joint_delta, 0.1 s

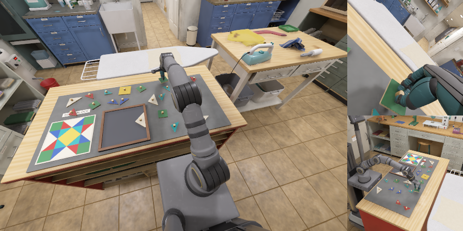R joints -11 45 -14 59 11 38 -1, 688 43 68, 3 0 -100, 100 -1 3, 7, tips 12 28 105, 18 47 106, 3 47 105. Torso joints 492. Base. Head -14 54. Camera 11 141 574, 56 -14 -81, -25 -97 0

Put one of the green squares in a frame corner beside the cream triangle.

R403407456646458455579493t501504499i499496499m500499500 B500500500
